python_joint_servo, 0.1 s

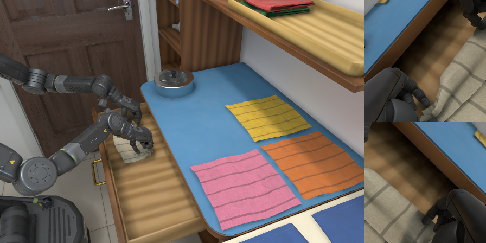R joints 47 16 -55 73 18 -58 40, 597 -70 673, 3 0 -100, 99 17 3, 18, tips 15 23 124, 15 70 125, 6 44 74, -9 40 66, -22 39 60. L joints 41 19 -41 75 27 -55 13, 597 118 672, 3 -2 -100, -94 35 -3, 10, tips 15 -28 125, 15 -64 126, 6 -43 74, -10 -40 66, -21 -39 59. Torso joints 237. Base. Camera 476 -942 1470, 25 75 -61, 94 -34 -3
right.servo_j([0.822, 0.282, -0.968, 1.279, 0.316, -1.011, 0.697])
right.gripper.move(0.018)
right.move_thumb(0.015, 0.023, 0.124)
right.move_index(0.015, 0.070, 0.125)
right.move_middle(0.006, 0.044, 0.074)
right.move_ring(-0.009, 0.040, 0.066)
right.move_little(-0.022, 0.039, 0.060)
left.servo_j([0.709, 0.326, -0.710, 1.301, 0.478, -0.957, 0.224])
left.gripper.move(0.010)
left.move_thumb(0.015, -0.028, 0.125)
left.move_index(0.015, -0.064, 0.126)
left.move_middle(0.006, -0.043, 0.074)
left.move_ring(-0.010, -0.040, 0.066)
left.move_little(-0.021, -0.039, 0.059)
torso.move(0.237)
base.move(0.000, 0.000, 0.000)

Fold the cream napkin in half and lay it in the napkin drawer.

right.servo_j([0.817, 0.278, -0.969, 1.267, 0.311, -0.998, 0.697])
right.move_index(0.015, 0.071, 0.125)
right.move_little(-0.021, 0.039, 0.060)
left.servo_j([0.706, 0.322, -0.711, 1.291, 0.474, -0.946, 0.222])
left.move_index(0.015, -0.065, 0.126)
left.move_middle(0.006, -0.043, 0.075)
